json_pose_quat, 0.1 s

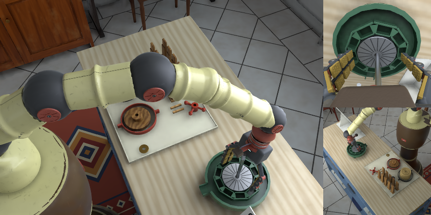R 604 -386 77, -28 1 -96, -9 -100 1, 118. Base. Camera 127 -645 1163, 34 48 -81, 78 -62 -5
{"arm": {"position": [0.604, -0.386, 0.077], "rotation": [0.000, -0.989, 0.044, 0.140], "gripper": 0.118}, "base": [0.000, 0.000, 0.000]}

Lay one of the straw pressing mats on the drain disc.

{"arm": {"position": [0.604, -0.386, 0.082]}}
